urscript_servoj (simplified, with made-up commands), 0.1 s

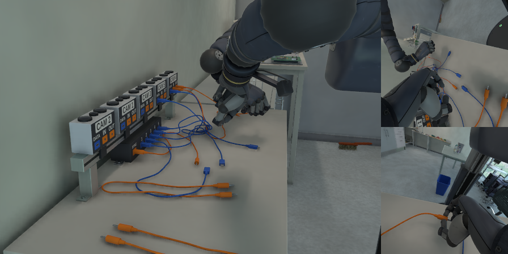R joints 81 35 -108 105 114 -93 -94, 316 -181 71, -12 -33 -94, -98 20 5, 1, tips 18 35 105, 19 57 107, 6 45 63, -10 43 56, -22 41 51. L joints 90 71 -112 143 63 -37 -31, 359 145 138, 48 -1 -88, 18 98 9, 11, tips 17 -28 106, 17 -66 108, 7 -44 74, -10 -40 66, -21 -39 60. Torso joints 725. Base. Camera 198 952 397, 26 -91 -31, -96 -28 1
right: servoj([1.4149, 0.6083, -1.8928, 1.8399, 1.9967, -1.6189, -1.6368])
right: rq_move(253)
right: set_thumb([0.018, 0.035, 0.105])
right: set_index([0.019, 0.057, 0.107])
right: set_middle([0.006, 0.045, 0.063])
right: set_ring([-0.010, 0.043, 0.056])
right: set_little([-0.022, 0.041, 0.051])
left: servoj([1.5793, 1.2368, -1.9502, 2.4982, 1.0919, -0.6444, -0.5405])
left: rq_move(225)
left: set_thumb([0.017, -0.028, 0.106])
left: set_index([0.017, -0.066, 0.108])
left: set_middle([0.007, -0.044, 0.074])
left: set_ring([-0.010, -0.040, 0.066])
left: set_little([-0.021, -0.039, 0.060])
set_torso([0.725])
set_base([0.000, 0.000, 0.0000])

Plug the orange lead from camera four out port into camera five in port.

right: servoj([1.4033, 0.6773, -1.8352, 1.7872, 2.0901, -1.5251, -1.4833])
right: rq_move(255)
right: set_thumb([0.019, 0.039, 0.104])
right: set_index([0.019, 0.053, 0.105])
right: set_little([-0.021, 0.041, 0.051])
left: servoj([1.5182, 1.0755, -1.9056, 2.4972, 0.9263, -0.6902, -0.3881])
left: set_thumb([0.017, -0.028, 0.105])
left: set_index([0.017, -0.065, 0.108])
left: set_little([-0.020, -0.039, 0.060])
set_base([0.000, 0.000, -0.0004])
